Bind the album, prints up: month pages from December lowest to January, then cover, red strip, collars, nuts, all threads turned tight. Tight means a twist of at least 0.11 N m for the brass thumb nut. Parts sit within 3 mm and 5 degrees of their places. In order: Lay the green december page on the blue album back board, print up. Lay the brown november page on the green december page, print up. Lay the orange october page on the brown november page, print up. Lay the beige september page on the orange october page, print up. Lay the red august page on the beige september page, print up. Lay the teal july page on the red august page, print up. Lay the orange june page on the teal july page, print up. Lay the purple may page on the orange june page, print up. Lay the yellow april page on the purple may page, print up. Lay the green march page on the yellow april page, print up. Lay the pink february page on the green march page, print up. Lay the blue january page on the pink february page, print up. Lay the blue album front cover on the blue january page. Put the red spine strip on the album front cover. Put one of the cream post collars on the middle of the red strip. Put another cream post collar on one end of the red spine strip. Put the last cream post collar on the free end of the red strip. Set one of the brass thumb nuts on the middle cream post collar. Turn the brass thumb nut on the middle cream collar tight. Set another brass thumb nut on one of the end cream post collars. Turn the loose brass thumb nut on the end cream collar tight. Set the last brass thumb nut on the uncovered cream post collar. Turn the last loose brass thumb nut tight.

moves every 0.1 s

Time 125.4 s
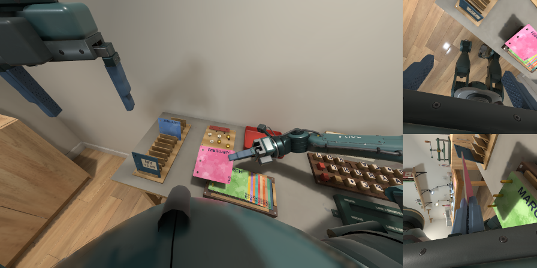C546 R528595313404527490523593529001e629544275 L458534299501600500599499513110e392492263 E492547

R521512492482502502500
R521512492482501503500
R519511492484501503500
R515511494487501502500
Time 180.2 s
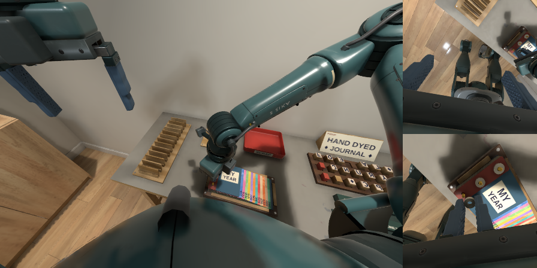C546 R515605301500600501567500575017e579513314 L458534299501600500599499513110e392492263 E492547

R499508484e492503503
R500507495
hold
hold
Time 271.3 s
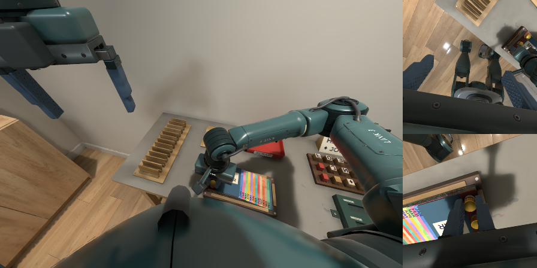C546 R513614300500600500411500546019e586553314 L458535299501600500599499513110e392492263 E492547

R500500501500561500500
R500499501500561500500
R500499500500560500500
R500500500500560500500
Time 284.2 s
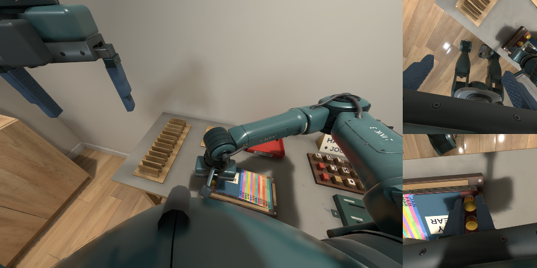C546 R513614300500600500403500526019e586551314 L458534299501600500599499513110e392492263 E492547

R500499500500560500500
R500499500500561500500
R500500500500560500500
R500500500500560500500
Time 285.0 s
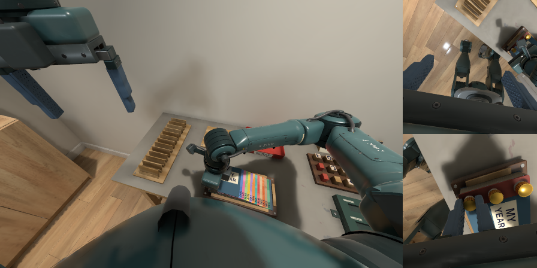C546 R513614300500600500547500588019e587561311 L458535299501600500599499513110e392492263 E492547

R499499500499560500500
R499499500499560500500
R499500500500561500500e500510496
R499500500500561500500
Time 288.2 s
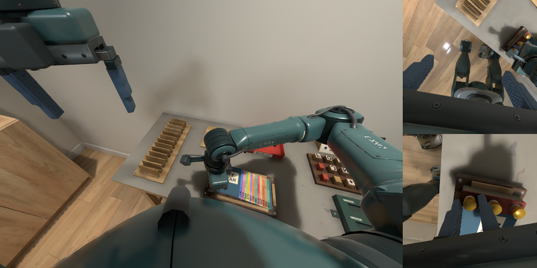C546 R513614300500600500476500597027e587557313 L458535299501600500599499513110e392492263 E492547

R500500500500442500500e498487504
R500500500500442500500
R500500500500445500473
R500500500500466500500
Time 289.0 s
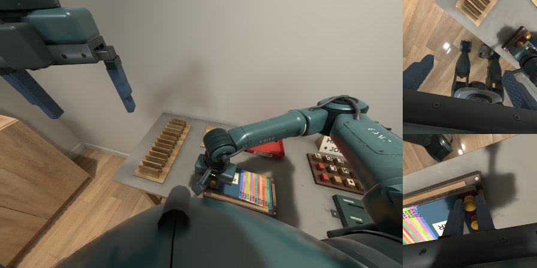C546 R513614300500600500408500538019e586552314 L458535299501600500599499513110e392492263 E492547

R500499500500545500500
R500500500500555500500
R500499500500557500500e502509497
R500499500500558500500
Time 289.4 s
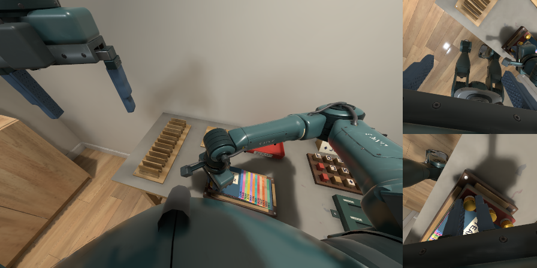C546 R513615300500600500459500591019e587556313 L458535299501600500599499513110e392492263 E492547

R500500500500557500500
R500500500500557500500
R500499500500557500500e501509497
R499499500500558500500
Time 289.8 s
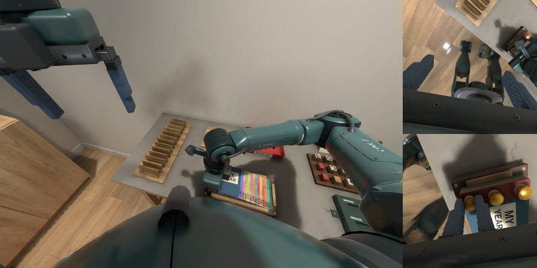C546 R513615300500600500541500591019e587561311 L458535299501600500599499513110e392492263 E492547

R499499500500558500500
R500500500500558500500
R500500500500558500500
R500500499500559500500
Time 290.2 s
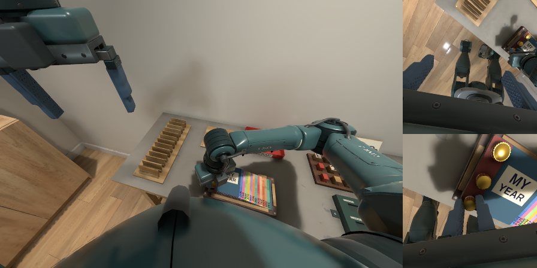C546 R513615300500600500596500529020e587566309 L458535299501600500599499513110e392492263 E492547

R499500500500554500500
R499500500500534501500e500504498
R499500500500513501500
hold
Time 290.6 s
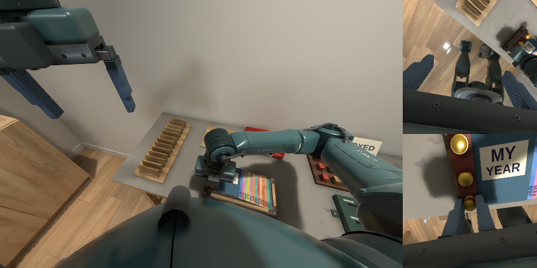C546 R513614300500600501597500478019e587569308 L458535299501600500599499513110e391492263 E492547

hold
R499500500499521500500
R499500500499542500500
R499500499500546500500
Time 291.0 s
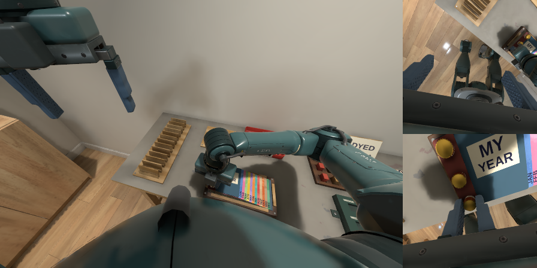C546 R513614300500600500586500449019e587571307 L458535299501600500599499513110e392492263 E492547

R499500500500541500500
R499500500500533500500
R500500500500525500500
R500500500500518500500
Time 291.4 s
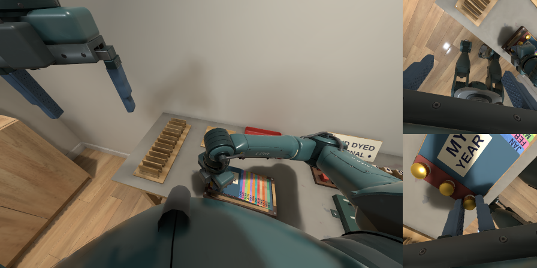C546 R513614300500600500551500414020e586575305 L458535299501600500599499513110e392492263 E492547

R500500500500512500500
R500500500500507500500
hold
hold
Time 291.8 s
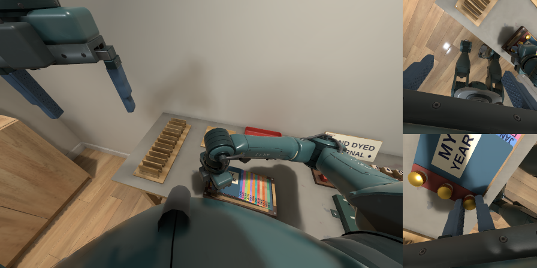C546 R513614300500600500541500409019e586576305 L458535299501600500599499513110e392492263 E492547

R500500500500500500513
hold
hold
hold
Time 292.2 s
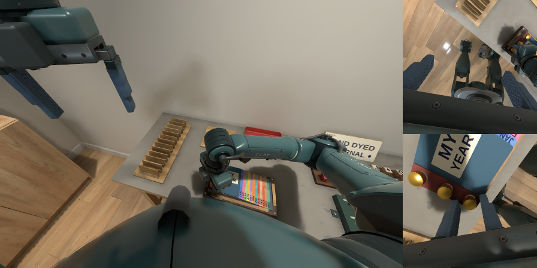C546 R513614300500600500541500409032e586576305 L458535299501600500599499513110e392492263 E492547

hold
R500496500
R501490500
R502480500e500488507
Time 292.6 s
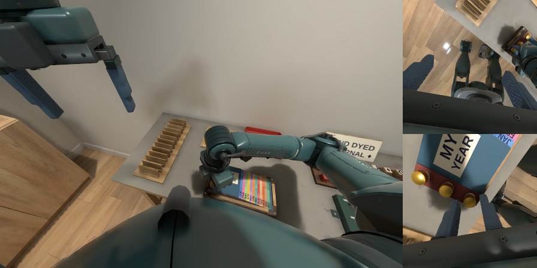C546 R514611300500600500541500409032e586575305 L458535299501600500599499513110e392492263 E492547

R504471499e502473514
R510463498e508457517
R514458496e513448515
R517455495e516444509
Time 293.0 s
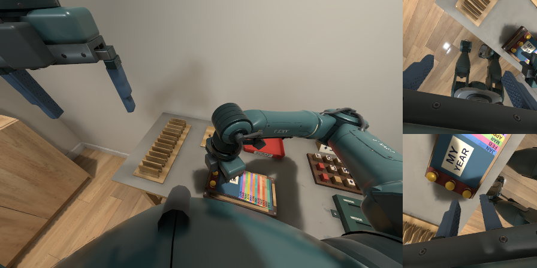C546 R518594298500600501541501409032e589559311 L458535299501600500599499513110e392492263 E492547

R517458495e516444503
R513468497e513454499
R508479498e509468498
R504490499e505483499
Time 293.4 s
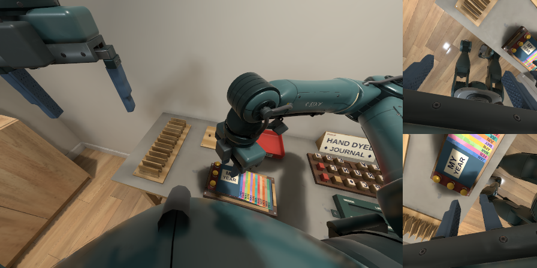C546 R523581297500600500541500409032e595538312 L458534299501600500599499513110e392491263 E492547

Re501497499
hold
hold
hold
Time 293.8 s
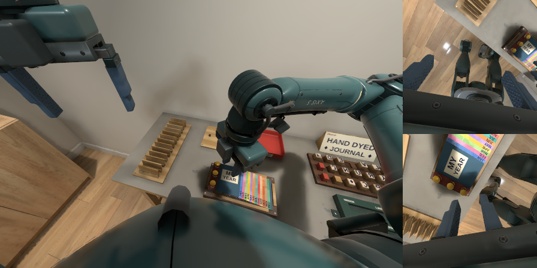C546 R523581297500600500541500409032e595538311 L458534299501600500599499513110e392492263 E492547

hold
hold
hold
hold
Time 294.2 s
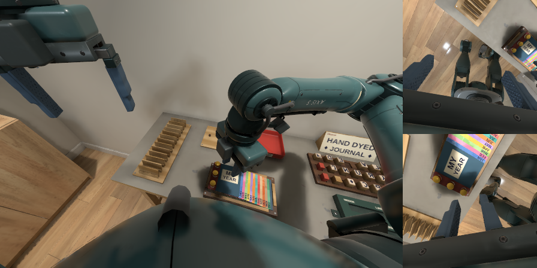C546 R523581297500600500541500409032e595538311 L458534299501600500599499513110e392492263 E492547

hold
hold
hold
hold
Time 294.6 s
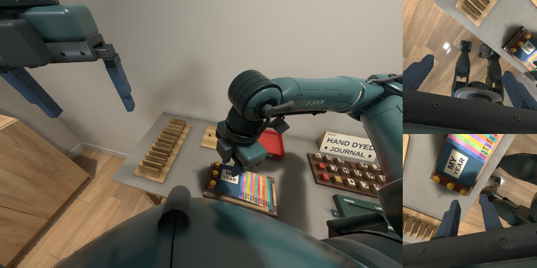C546 R523581297500600500541500409032e595538311 L458534299501600500599499513110e392492263 E492547

done
